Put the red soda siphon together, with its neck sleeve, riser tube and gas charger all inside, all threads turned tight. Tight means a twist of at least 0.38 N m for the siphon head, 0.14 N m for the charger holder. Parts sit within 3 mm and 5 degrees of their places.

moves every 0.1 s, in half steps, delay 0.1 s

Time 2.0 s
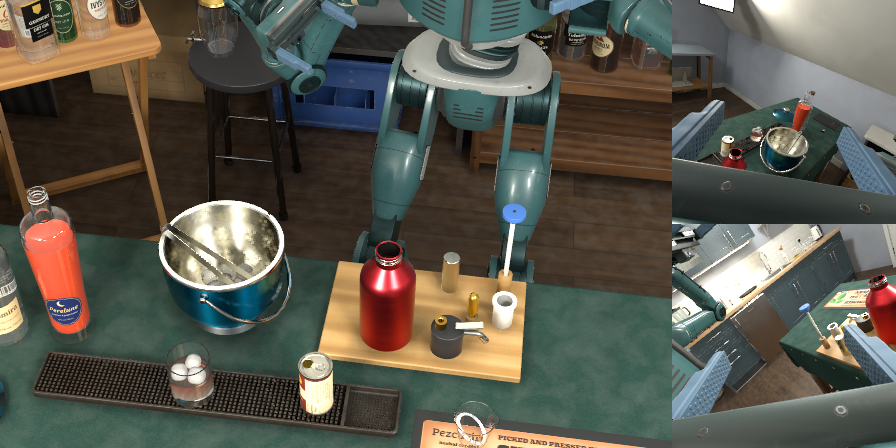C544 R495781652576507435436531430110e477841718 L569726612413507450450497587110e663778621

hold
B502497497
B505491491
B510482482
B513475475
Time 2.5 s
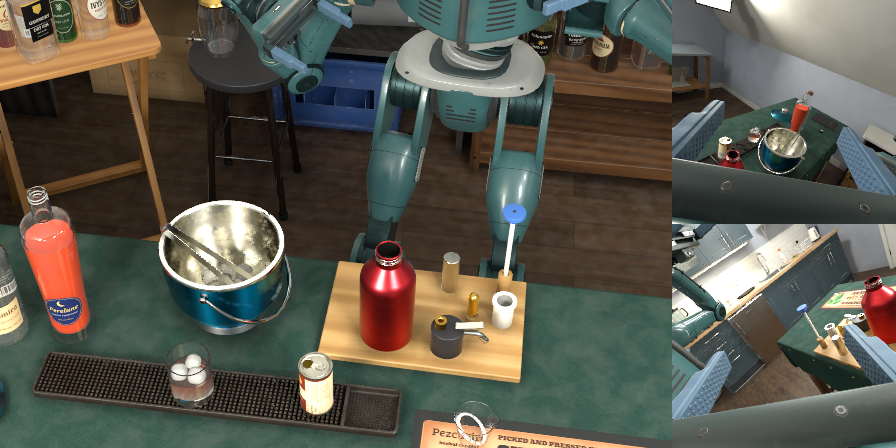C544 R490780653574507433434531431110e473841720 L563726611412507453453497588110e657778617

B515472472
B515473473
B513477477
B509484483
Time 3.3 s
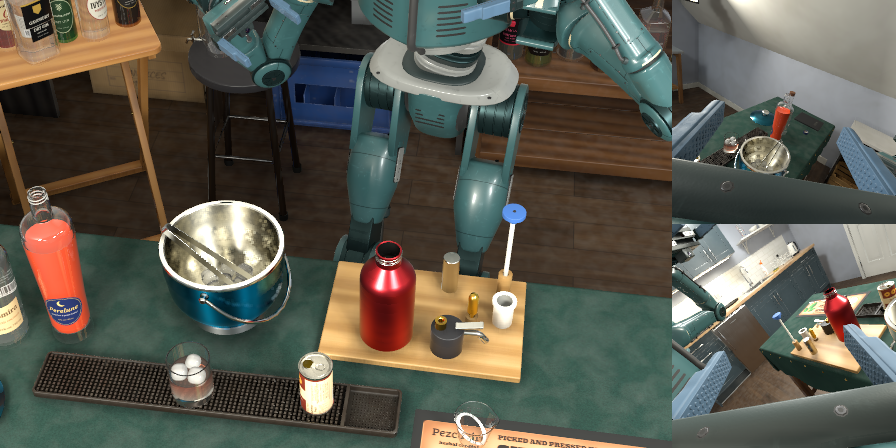C544 R469781657567507426428531438110e459841725 L538726608408507461461497592110e632778605

hold
hold
hold
R497508484500502502500 L507518490502498498500
R496516464500504504500 L515536477502494494500
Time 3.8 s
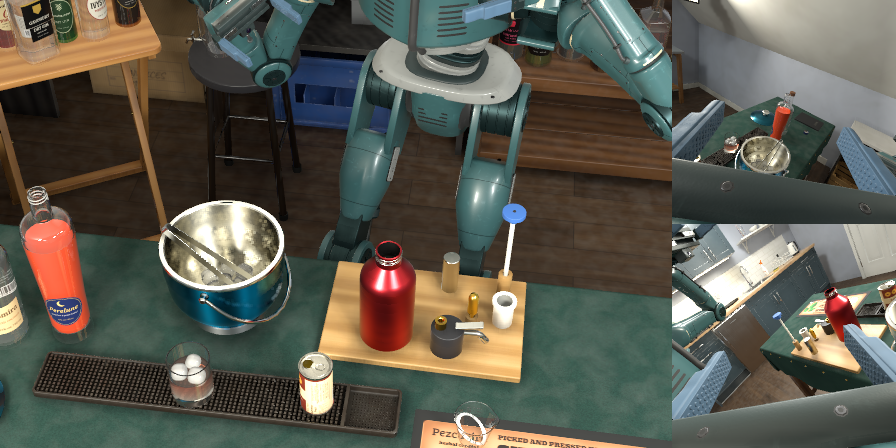C544 R469781656567507426428531438110e460841725 L538727608408507461461497592110e633778605

R497526442502506508500 L524556459503488488500
R498534424505508512500 L531572442507484484500
R504536416505508516500 L535580438509482482500
R513536411505510518500 L537584438511478479500
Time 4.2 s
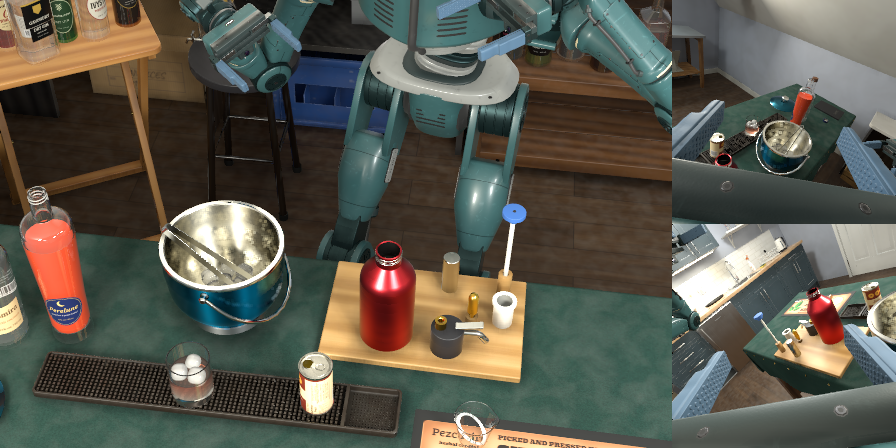C544 R469787642563513423423527442110e459841721 L544740598413518453452498588110e641784612

R526534415505512518500e500502460 L537586442513476479500
R536534420505512518500e508504456 L537588446513476479500
R546532424507512518500e508502456 L537592450515478479500
R552530429507512518500e508500454 L538594456517478479500
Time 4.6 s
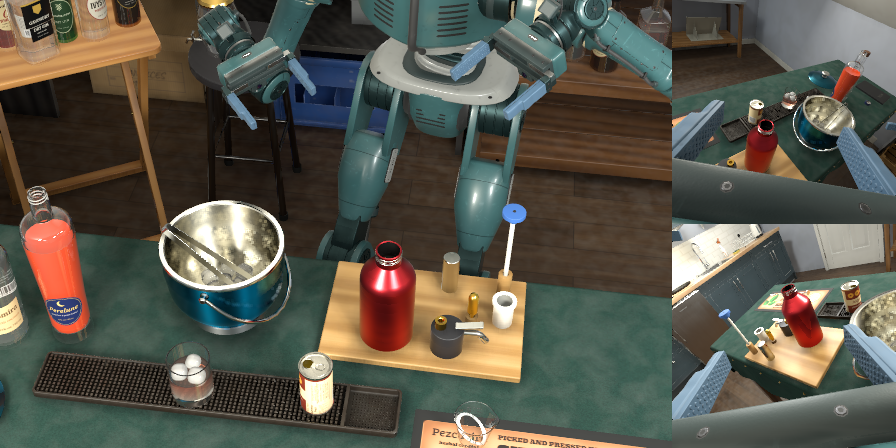C544 R476795624555524420416518448110e458841712 L552760585427535442437499578110e650787622

R561530437507512520500e515502449 L540596462517476481500
R567530444509512522500e521502445 L538598468517476481500
R576530454511512521500e529500444 L539600476517478483500
R576530464513512521500e535498448 L539598480515480485500
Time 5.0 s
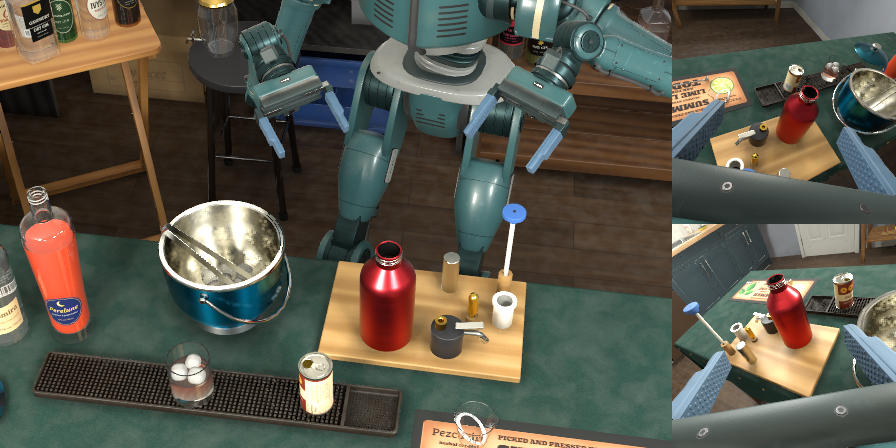C544 R492802609542538417410507457110e463841698 L561784577446554436423499564110e657786631

R560528461511510517500e534498452 L537588478513482487500
R542526454507506512500e526496457 L531574474511486489500
R526520461504502506500e516498469 L523554477508492494500
R517512473e513498481 L515534485504496498500
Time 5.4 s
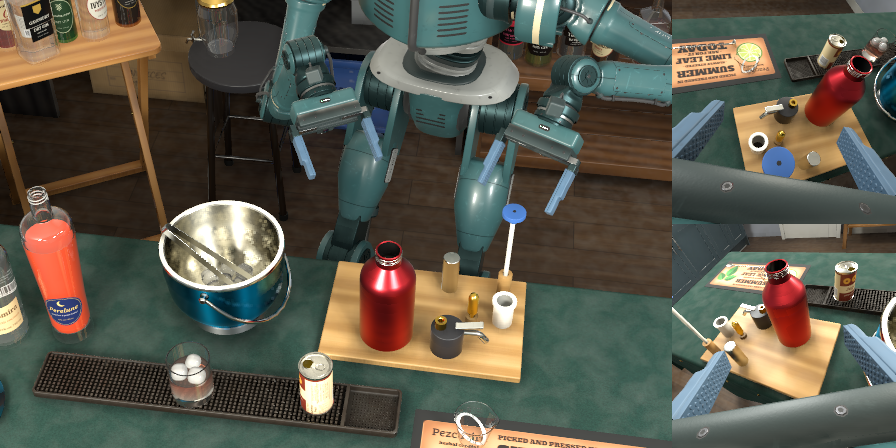C544 R502807602534546418407500462110e468841690 L568800572456563436417500556110e659786634

R509506487500500502500e508498494 L508516494
L502504498
hold
hold
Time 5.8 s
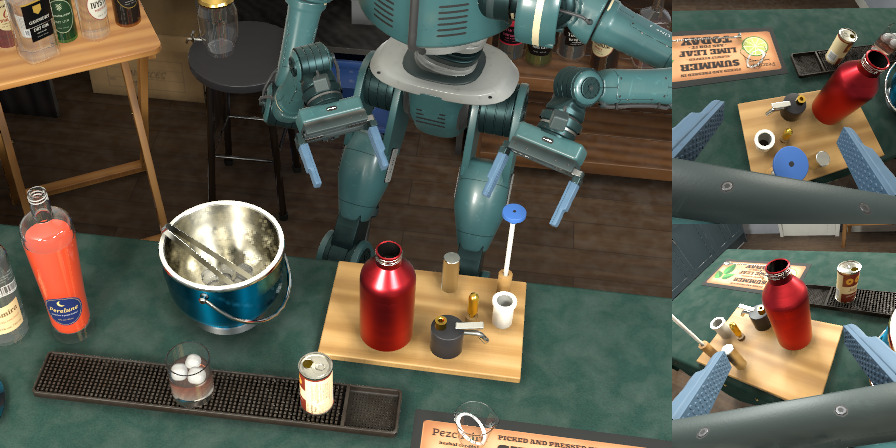C544 R504808599533547418407499462110e470840688 L569803571457564436417500555110e660786635

R500508496500500498500 L500482498500506500460
R501518488498500498500 L506468492502514500460
R503530480496498498500 L526476467502526498460e521448519
R507538474492496496500 L543492442500538498460e515476519
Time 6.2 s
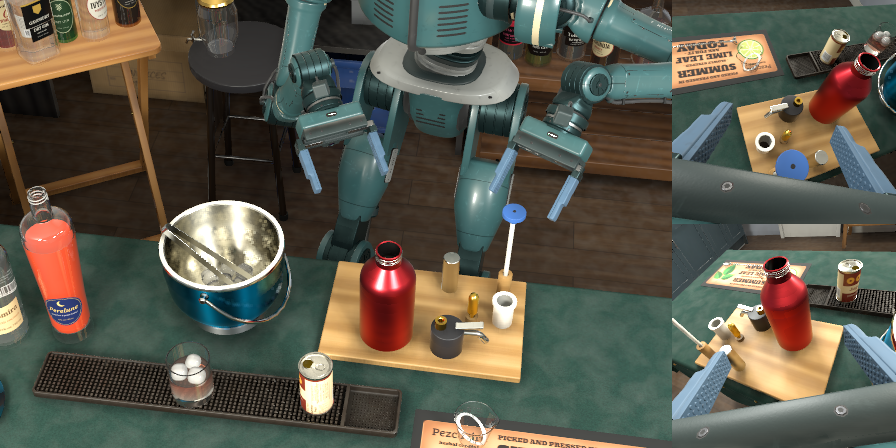C544 R504811597534546418407500462110e470841689 L571799569453565440421500562091e661783636

R508544470490496495500 L547518437500546500466e500522508
R508546468488496495500 L543544446500552502500e486554495
R508548466488496495500 L526572469498556500500
R508552464488494495500 L506596494498560498500
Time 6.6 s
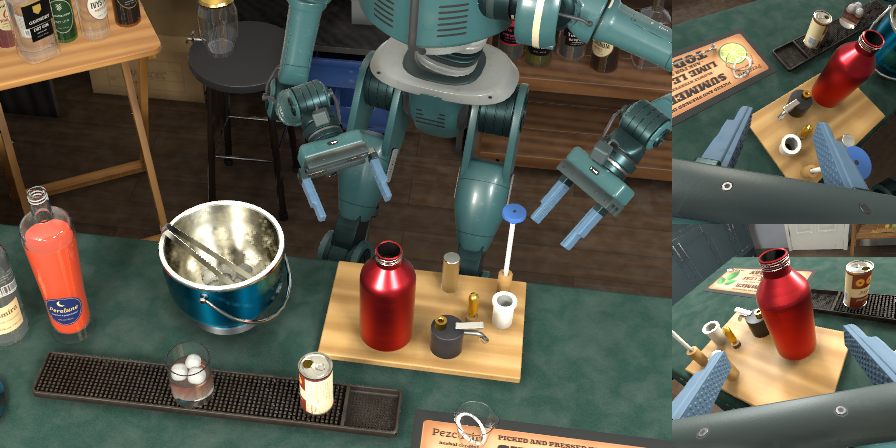C544 R506820590538538415409500459110e471843695 L581806557435565461449499586055e661785637

R506550466488494495500 L480604509498560498500
R504548468488496495500 L459598518498556500500
R507542472492498496500 L447580523498546500500
R505534478494498496500 L447560521498536498500
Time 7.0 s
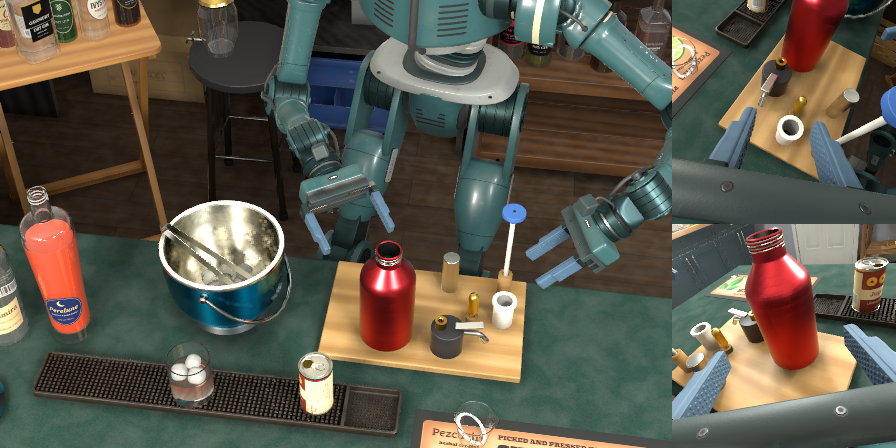C544 R508833582542528414410500456110e470843698 L573829560424565495494500600053e648804630

R503524484 L457542514498524498500
R501518488 L470528510500512498500
R502508494 L484514505
R502502498
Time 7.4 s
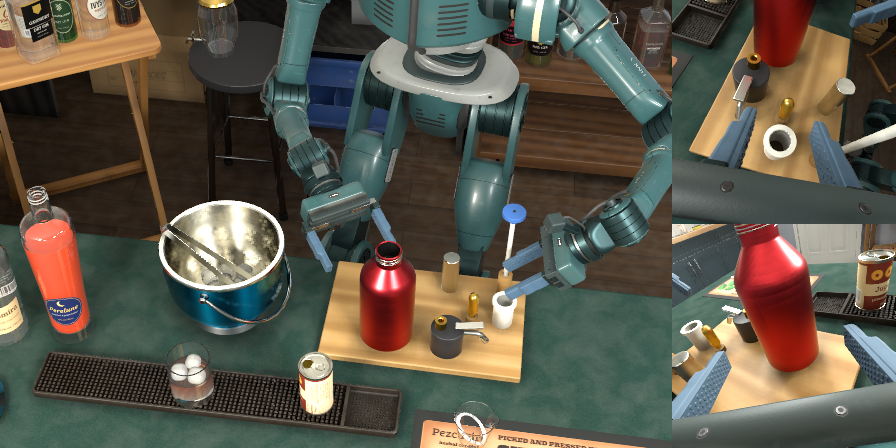C544 R508837579543526414411500455110e470843697 L566836563425565504506500600053e642808626

hold
hold
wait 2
R507508488 L500506502
R515516471 L500514504
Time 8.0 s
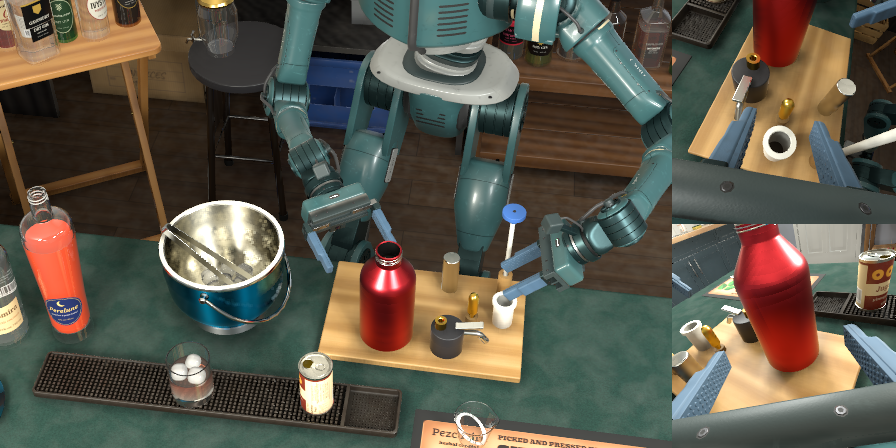C544 R509837579543526414411500455110e470843697 L566836563425566504505500600053e642808627

R524524453 L498524502
R527526443 L496530502
R529524442 L498532502
R527518447498500500500 L500532502
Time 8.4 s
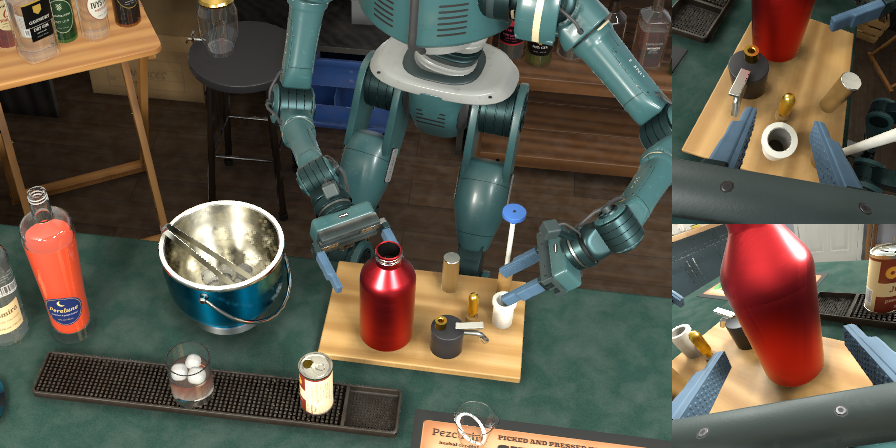C544 R513841570543526414411500455110e473841689 L565841563425565504505500600053e642810628

R525512451 L500528502
R522508457500500500500 L500524500
R516506465 L500518500
R513506473 L500514500
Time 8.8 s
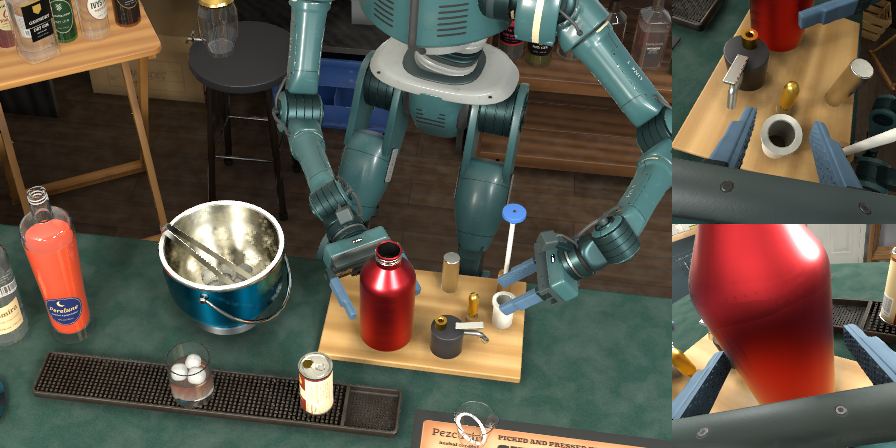C544 R520845558544526414411500455110e478837677 L565847564425565504505500600053e641812629

R507502486
R502500496
hold
hold
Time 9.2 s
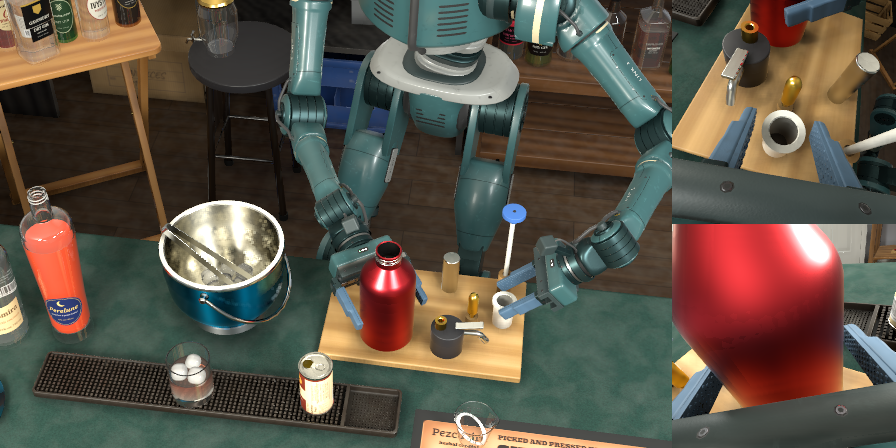C544 R521845555544526414411500455110e479836675 L565849564425565504505500600053e641812629

R500500500500500500494 L500500500500500500494
hold
L500500500500500500494
R500500500500500500494 L500500500500500500494
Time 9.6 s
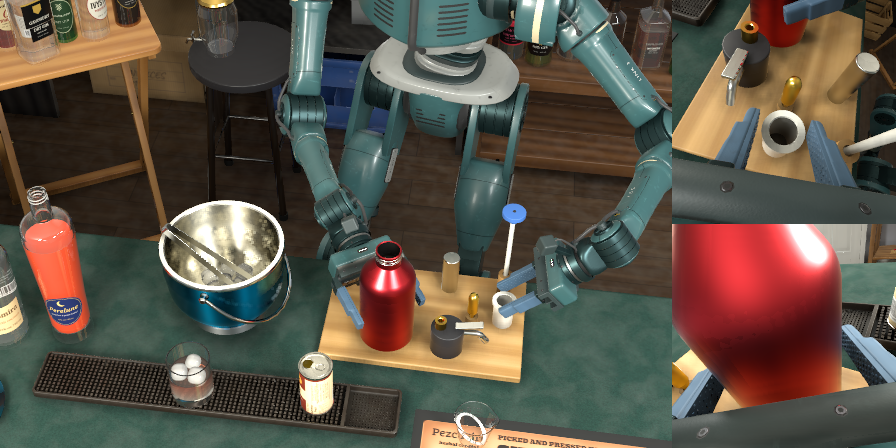C544 R521845555543526414411500455104e479836675 L565849564425566504505500600047e641812629

L500500500500500500494
R500500500500500500494 L500500500500500500494
hold
R500500500500500500494 L500500500500500500494
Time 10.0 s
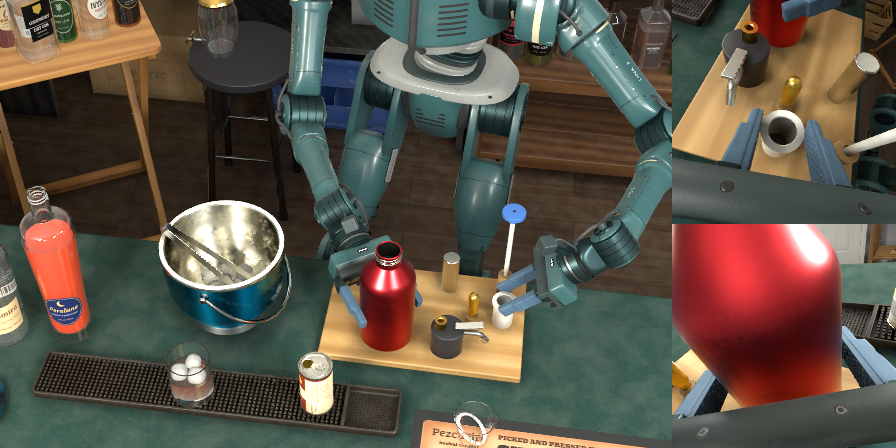C544 R521845555544526414411500455092e479836675 L565849564425565504505500600040e641812629

hold
hold
L500496500
R498502500500500500494 L500478500
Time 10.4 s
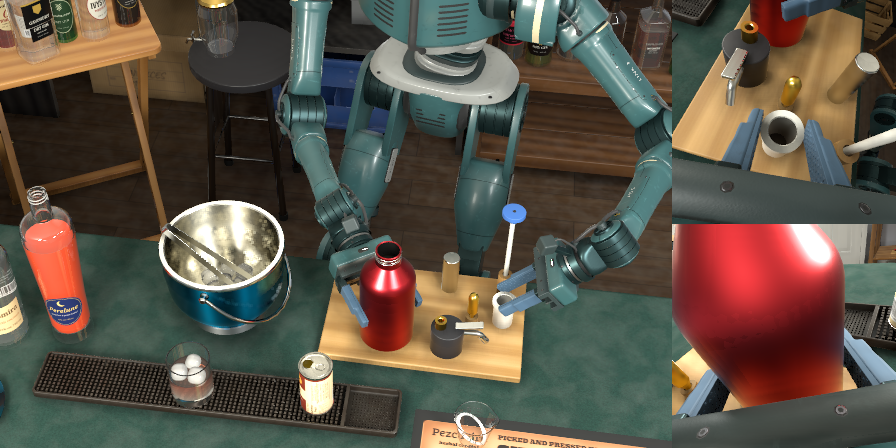C544 R521845555544526414411500455090e479836675 L565848564425565504505500600040e641812629

L502454498500498500500
L505428488500492500500
L511406477500488502500
L515398471500484502500e511470485
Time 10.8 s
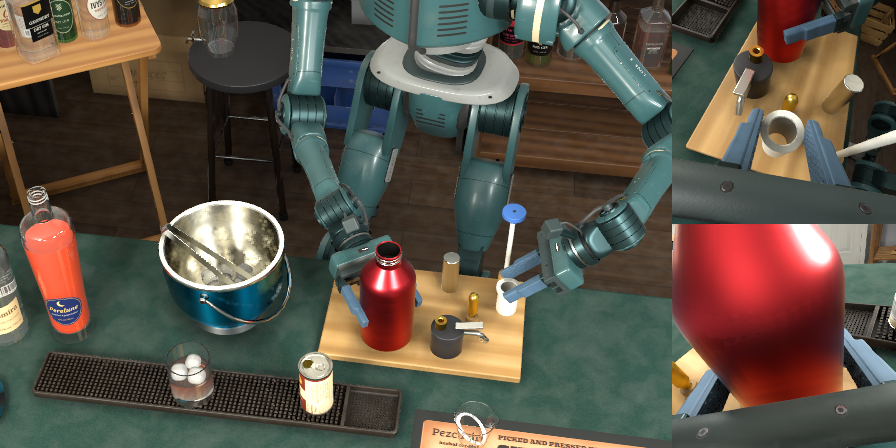C544 R521845555544526414411499455090e479836675 L566836562424565501501500600040e643809628

L517396471500482500500
L511394479500482500500
L501392488500480500500
L482398495500478500500
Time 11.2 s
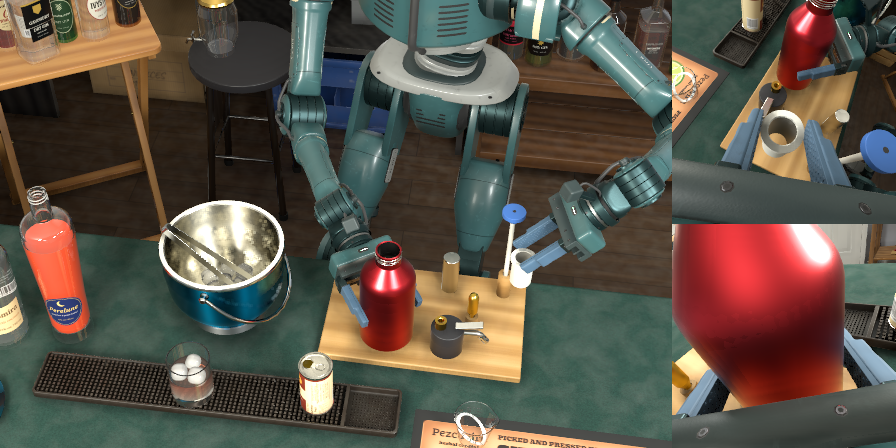C544 R521845555544525414411500455090e479836675 L569813557425565490487500599040e646801624

L460410496500478500500
L432432496500478500500
L408456497500478502500
L396480497500478502500
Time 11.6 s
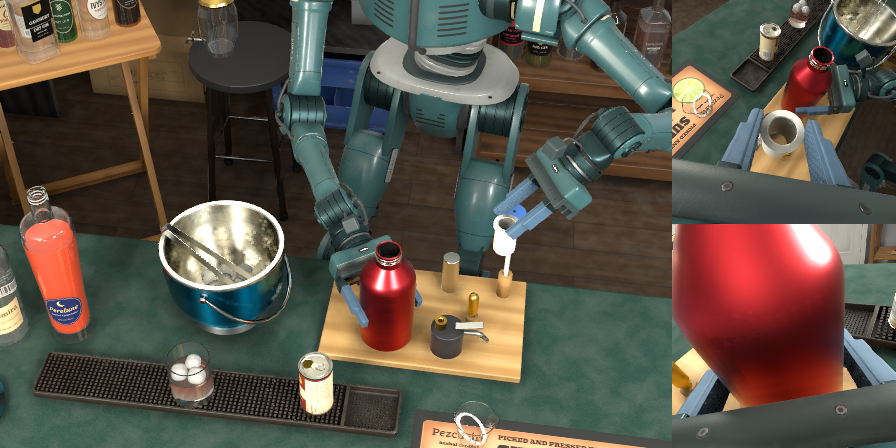C544 R521845555544525414411500455090e478836675 L555794556428565476469500595040e640796616

L394492498500478502500
L394498496500480502500
L394500498500482500500e414512460
L400500499500484500500
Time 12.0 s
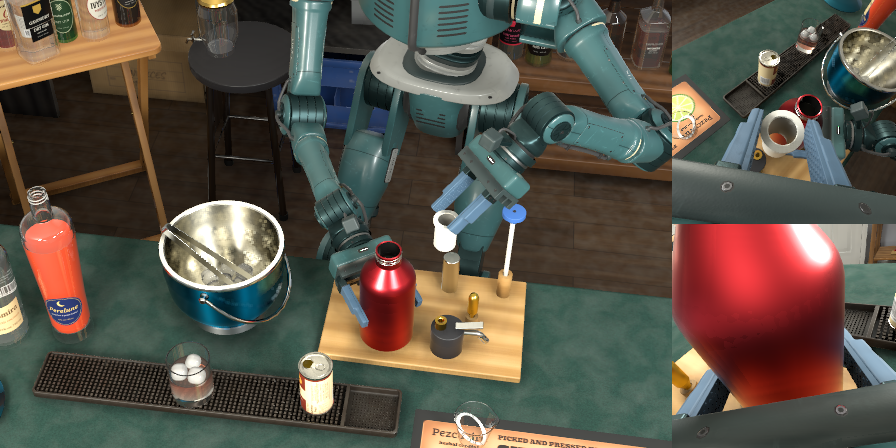C544 R521845555544525414411499455090e478836675 L534793555432565467456500590040e628797608

L412500499500488500500
L434502497500492500500
L458502500
L480502499
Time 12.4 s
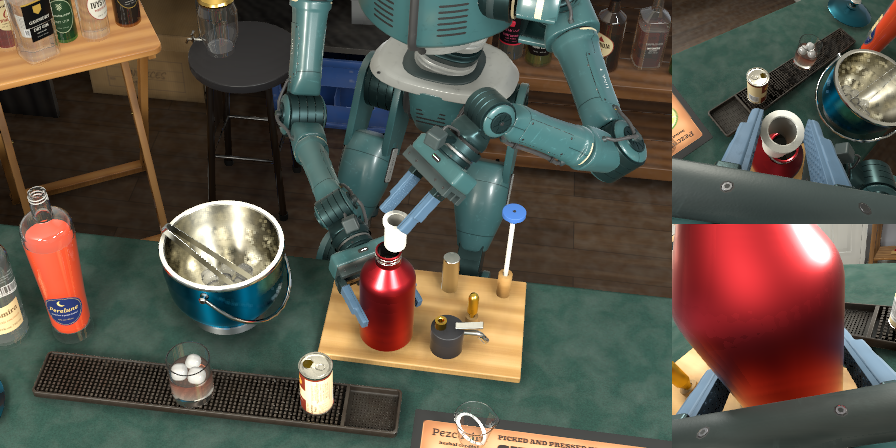C544 R521845555544525414411500455090e478836675 L517793555435565461449500586040e611798602

hold
L500500500
L502500500500498500500
L500500500
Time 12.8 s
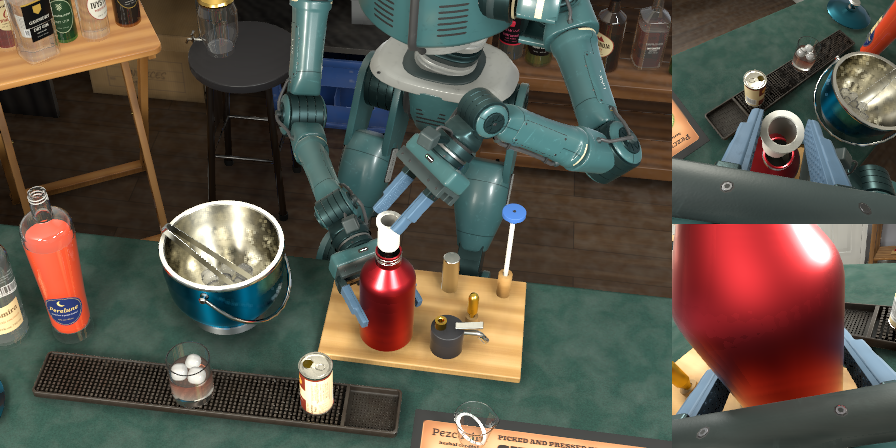C544 R521845555544525414411499455090e478836675 L515793555435565461449500586040e609798601

L500500500500500500500
hold
L500504504
L500506508
L500508508
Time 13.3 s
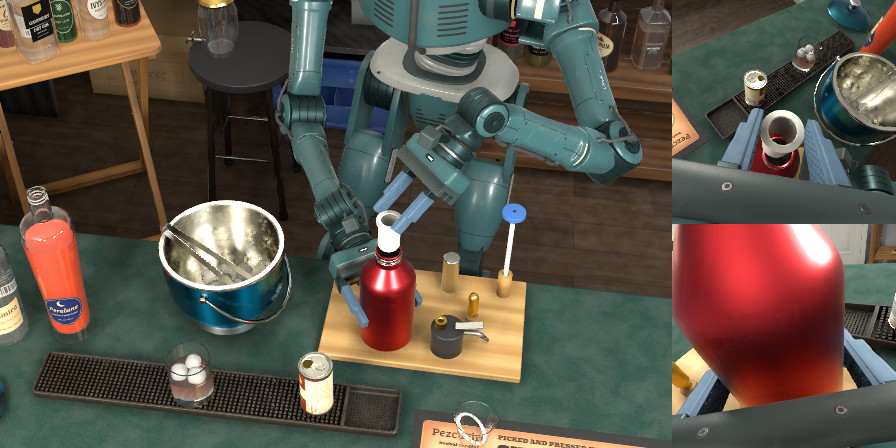C544 R521845555544525414411499455090e478836675 L515793555435565461448500586040e609798602

L500510506
L498510506
L498510504
L498510502
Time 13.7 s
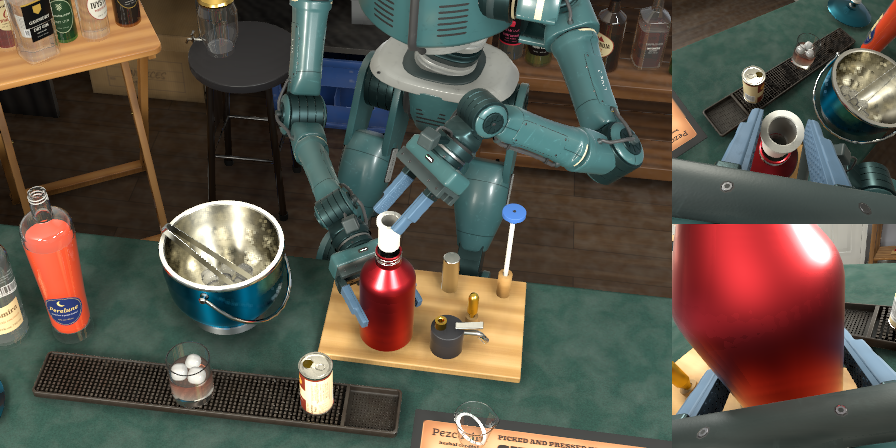C544 R521845555544525414411499455090e478836675 L515795557435565461448500586040e610799602

L500512500
L500512500
L500512500
L500510500
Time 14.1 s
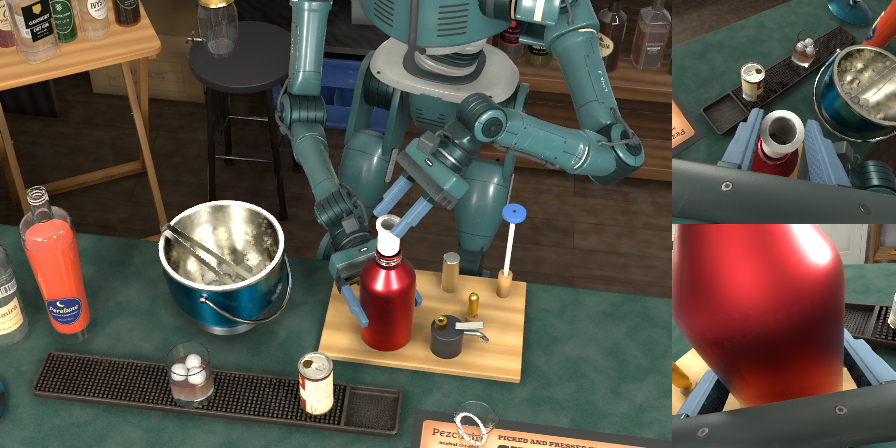C544 R521845555544525414411499455090e478836675 L515798557435565461448500586040e611801603

L500510500
L500512500
L500512500
L498512500
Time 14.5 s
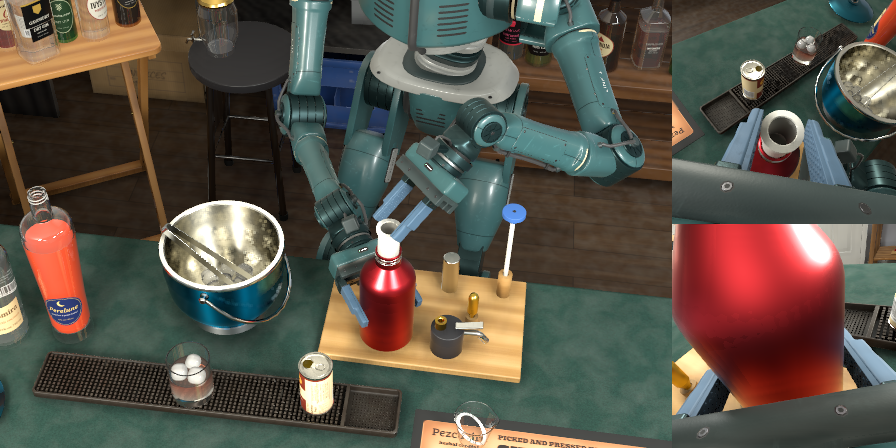C544 R521845555544525414411499455090e478836675 L515800557435565461448500586040e611802604

L498512500
L500510500
L500510500
L500512500
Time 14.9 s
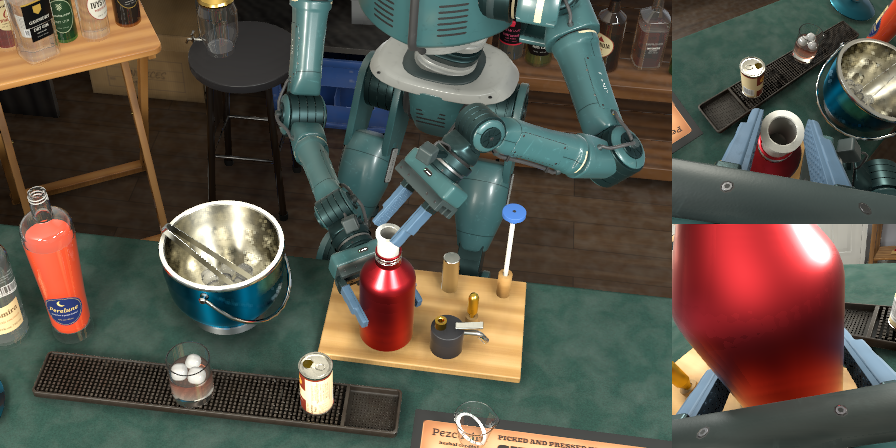C544 R521845555544525414411499455090e478836675 L515803557435565461448500586040e612803604

L500512500
L500512498
L500512498
L500512500
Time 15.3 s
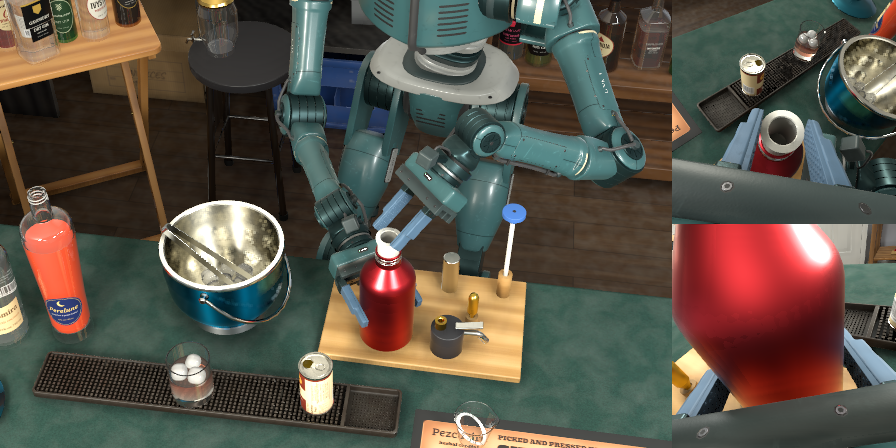C544 R521845555544525414411499455090e478836675 L515805557435565461448500586040e612804605

L500512500
L500510500
L500510500
L498512500
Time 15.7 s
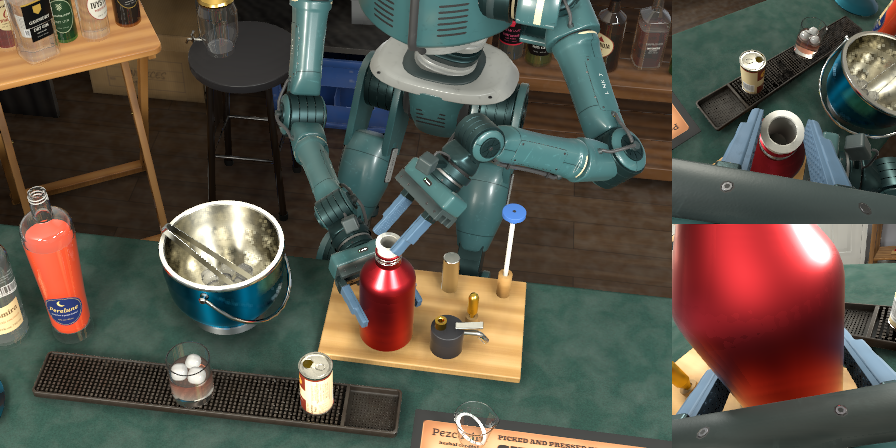C544 R521845555544525414411499455090e478836675 L515808557435565461448500586040e613805606

L498512500
L500512500
L500512500
L500512498
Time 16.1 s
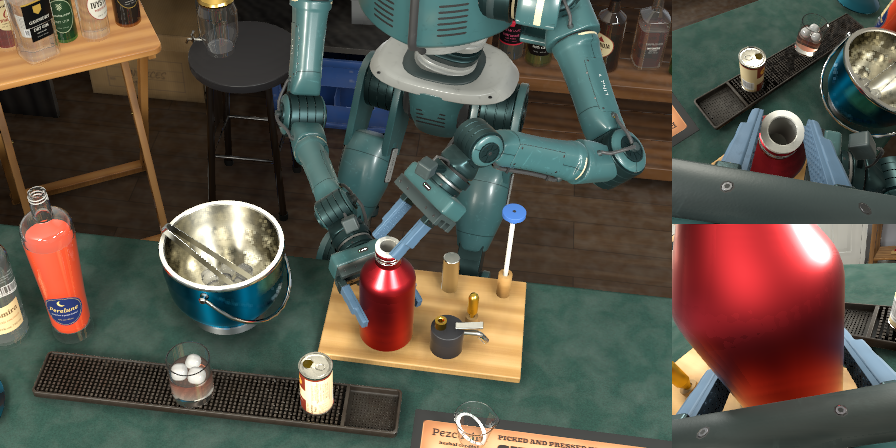C544 R521845555544525414411499455090e478836675 L515810557435565461448500586040e613806607

L500512498
L500500500500500500500
hold
hold
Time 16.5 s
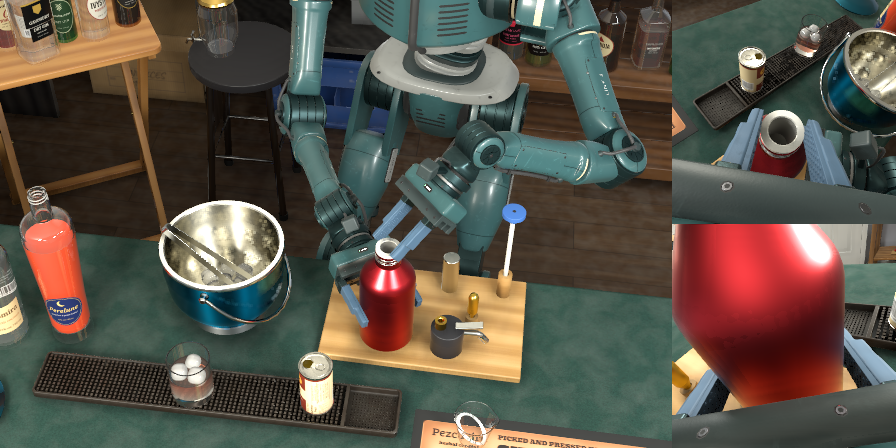C544 R521845555544525414411499455090e478836675 L515810557434564461448500586040e614807607

hold
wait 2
L500502498502500498515
hold
hold
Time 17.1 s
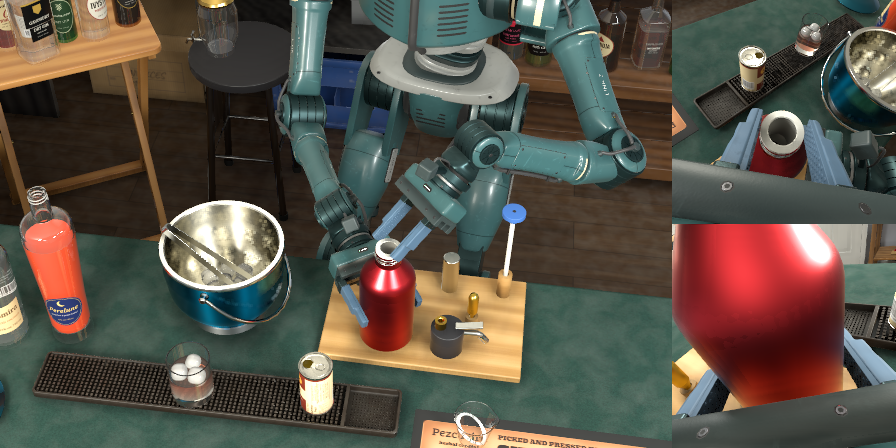C544 R521845555544525414411500455090e478836675 L515811557435565461448500586046e613806607

L500500500
hold
L502486500
L504466502500498500500
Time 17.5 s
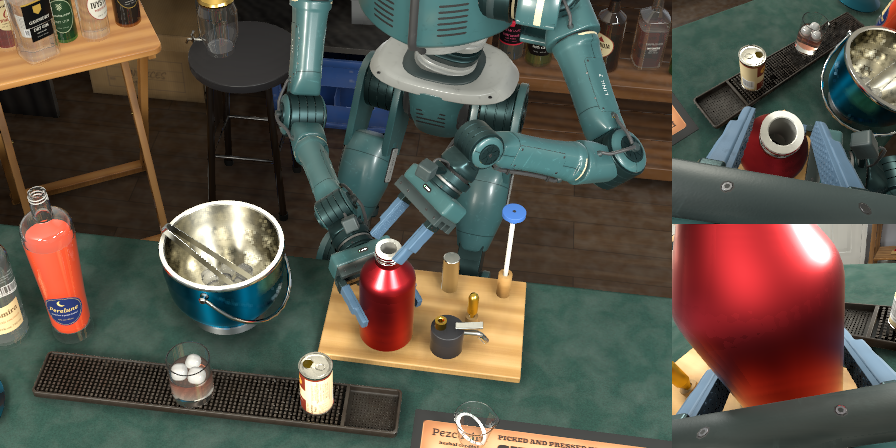C544 R521845555544525414411499455090e478836675 L515810557435566461448500586055e613806607

L525458511500492500500
L555460521500488498500
L580474530500486498500
L592492537502484498500
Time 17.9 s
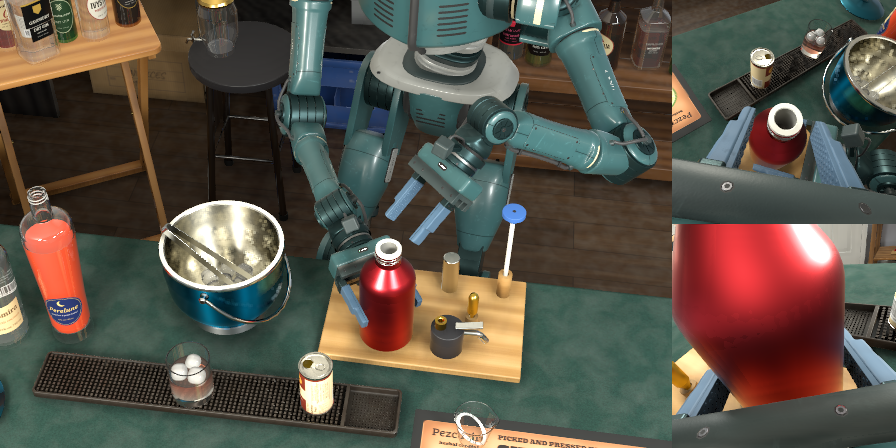C544 R521845555544525414411499455090e478836675 L524801560438566456443501582055e617803606

L594502539502482498500
L596504537502480498500
L596504537504480498500
L596506539504482498500
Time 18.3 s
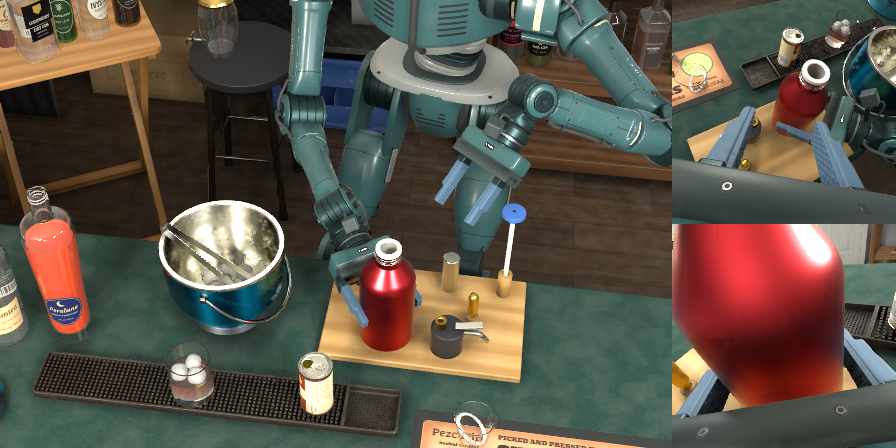C544 R521845555544525414411499455090e478836675 L545801569446567449431500573055e636800615

L592506537502484500500
L582504534502488500500
L561504525502492498500
L541504518
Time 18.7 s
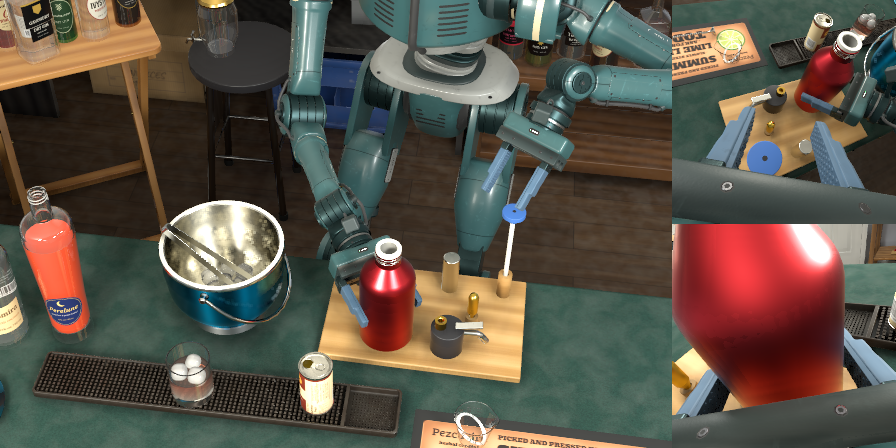C544 R521845555544525414411499455090e478836675 L564802576452567444424500565055e657787631

L521502511
hold
hold
hold
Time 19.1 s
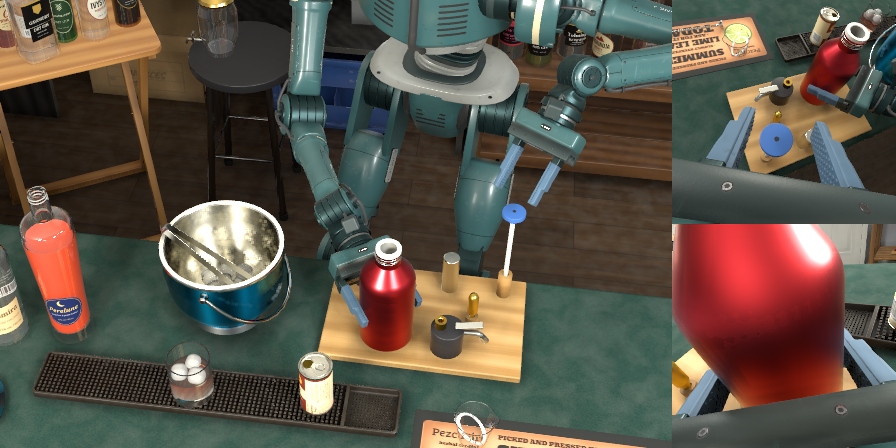C544 R521845555544525414411499455090e478836675 L568802578453568443423500564055e663771638

L502500498500498500500
L500504498
L500516500
L500530500
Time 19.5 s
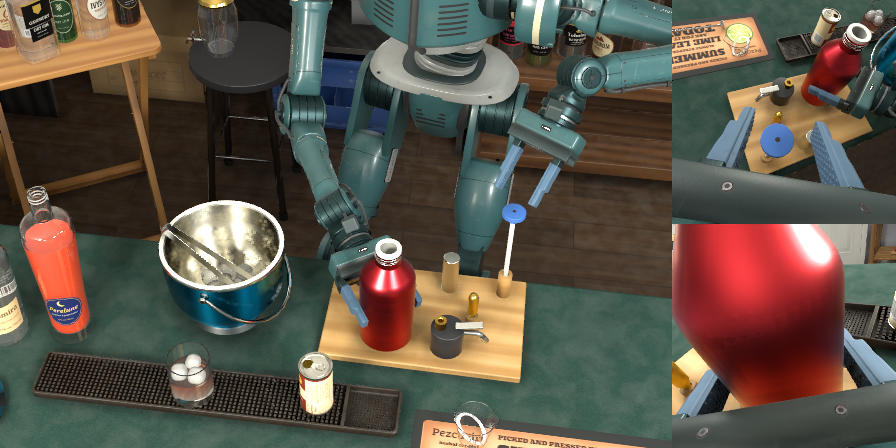C544 R521845555544525414411499455090e478836675 L568804578453568443423500563055e663771638

L500540500
L498542500
L500534500
L500524500
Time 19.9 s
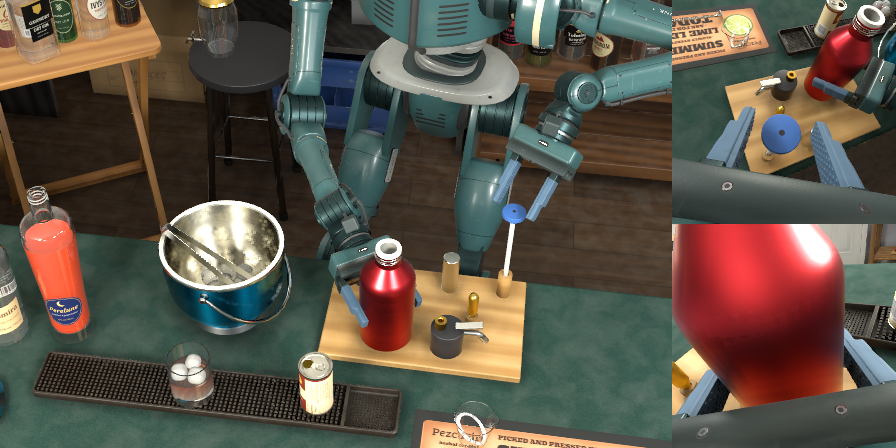C544 R521845555544525414411499455090e478836675 L568812578453568443423500564055e663772639

hold
hold
L500500500502500500494
hold
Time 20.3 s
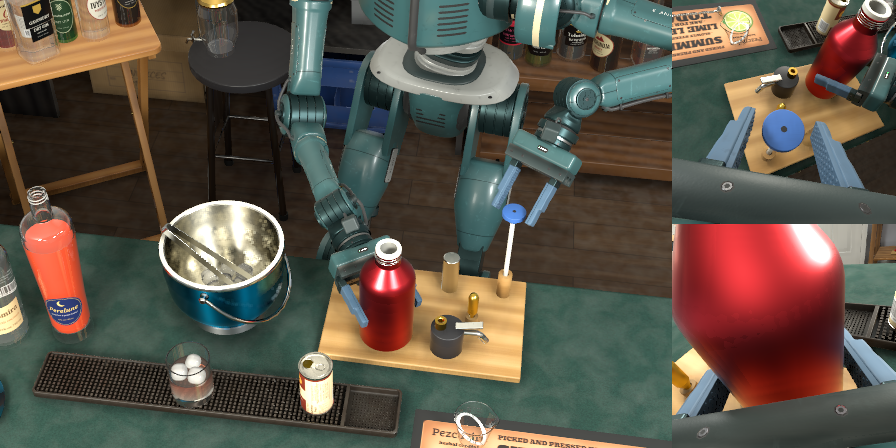C544 R521845555544525414411499455090e478836675 L568813578453568443423500564054e663773639

L500500500500500500494
R500500500
L498500500500500500494
hold
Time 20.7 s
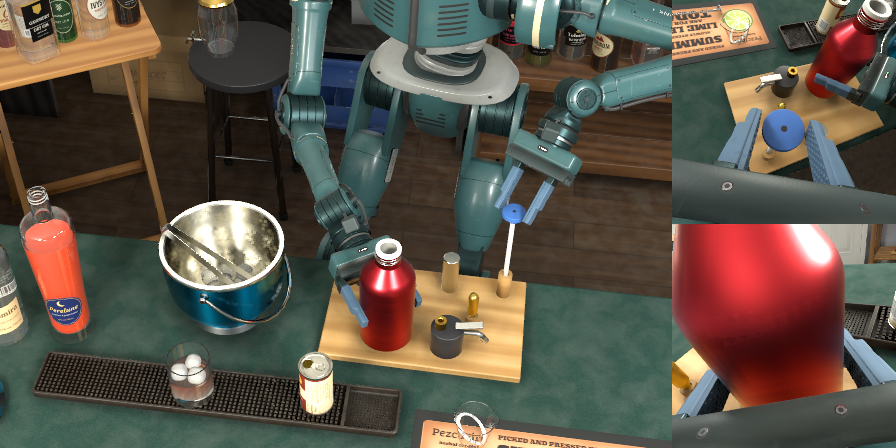C544 R521845555544525414411499455090e478836675 L568813578453568443423500563039e663772639

L500500498500500500494
hold
L500500500500500500494
L500484500
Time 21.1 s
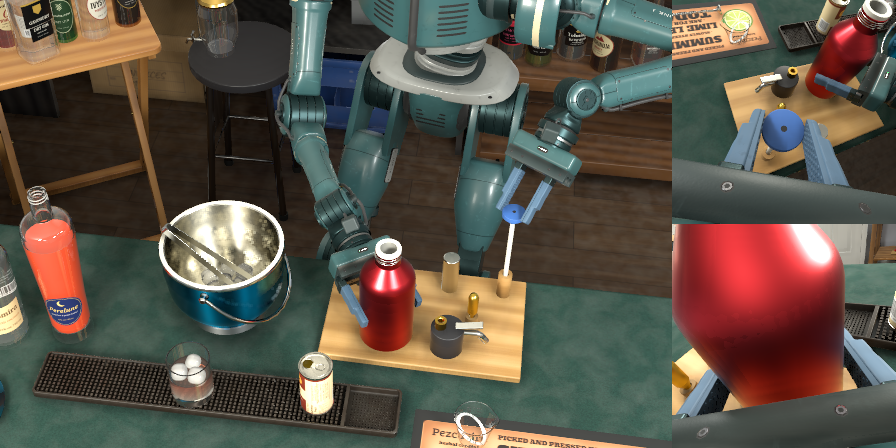C544 R521845555544525414411499455090e478836675 L568813578453568443423500563037e663773638

L500464500
L500440500
L500422500
L492418494
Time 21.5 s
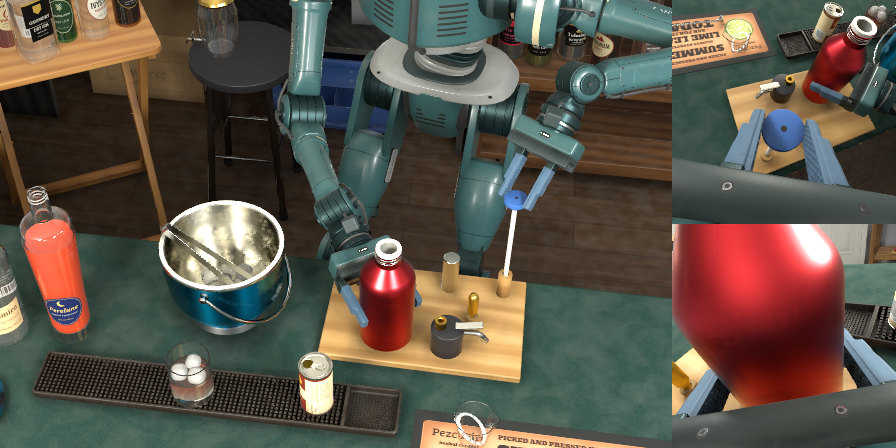C544 R521845555544525414411499455090e478836675 L568803578453568443423500563037e663772638

L479426489498500500500
L467432486
L451432479
L434430471
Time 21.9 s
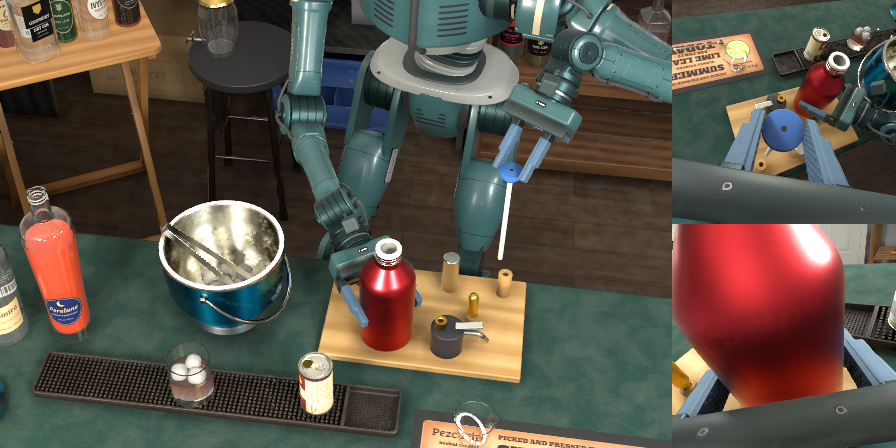C544 R521845555544525414411499455090e478836675 L563787576453568443423500564037e654786627

L424428468
L424426470
L424426470
L422430468
